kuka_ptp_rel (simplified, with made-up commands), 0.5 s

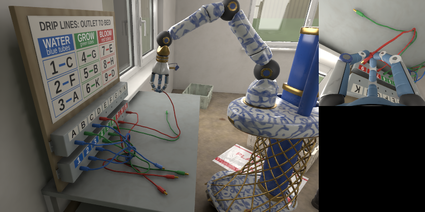R joints 36 33 31 92 -22 55 -74, 564 -126 183, 10 -4 -99, 25 97 -1, 7, tips 0 -15 146, 7 8 145, -6 7 143. Torso joints 513. Base. Camera 738 857 529, -16 -90 -40, -98 18 0

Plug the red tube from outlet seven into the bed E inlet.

PTP_REL {A1 2.28, A2 -1.92, A3 2.15, A4 -0.13, A5 0.58, A6 1.57, A7 -7.23}
GRIP(0.0)
SET_thumb({thumb_x 0.0, thumb_y -6.0, thumb_z 3.4})
SET_index({index_x 6.4, index_y 3.5, index_z 5.4})
SET_middle({middle_x -6.3, middle_y 3.6, middle_z 5.1})
